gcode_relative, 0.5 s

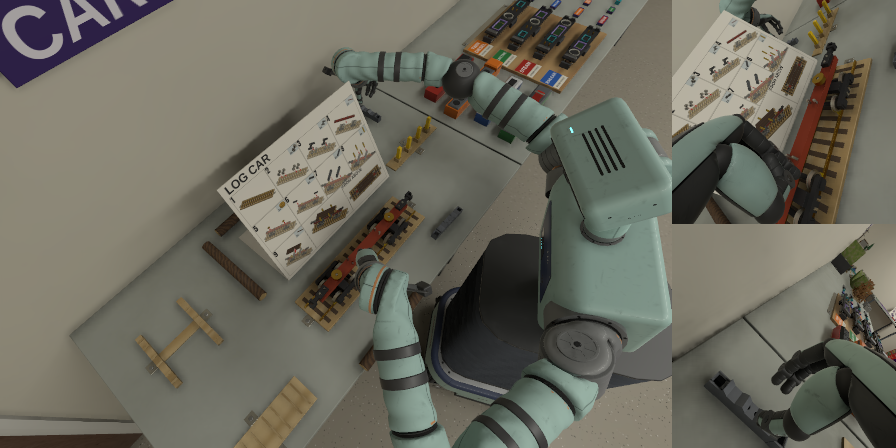R 650 -451 919, 1 0 -100, -41 -91 0, 28, tips 13 19 104, 20 59 106, 6 60 106. L 494 153 992, 0 0 -100, -53 85 0, 0, tips 18 -37 67, 15 -40 105, 5 -37 62. Base. Camera 451 435 1711, 17 -46 -87, -96 -28 -4

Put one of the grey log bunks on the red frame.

T1 G91 G1 X-1.4 Y0.3 Z-48.5 A0.4 B0.2 C0.0 S22.8
T1 M100 (thumb) -0.1 2.4 0.0
T1 M100 (index) 0.0 -1.9 -0.5
T1 M100 (middle) 0.0 -3.0 -0.5
T2 G91 G1 X0.3 Y-0.1 Z-0.1
